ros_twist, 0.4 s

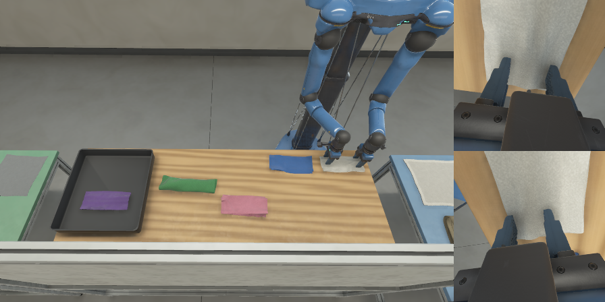R 397 -74 22, 0 0 -100, 100 2 0, 40. L 406 102 22, 0 0 -100, -100 -1 0, 52. Base. Camera 1161 -661 1278, -54 -1 -84, -3 100 1

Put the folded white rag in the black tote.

right_twist: {linear: {x: 0.012, y: 0.001, z: 0.024}, angular: {x: 0.00, y: 0.00, z: 0.00}}
right_gripper: {position: 0.045}
left_twist: {linear: {x: 0.008, y: 0.000, z: 0.025}, angular: {x: 0.00, y: 0.00, z: 0.00}}
left_gripper: {position: 0.052}
cmd_vel: {linear: {x: 0.000, y: 0.000}, angular: {z: 0.000}}
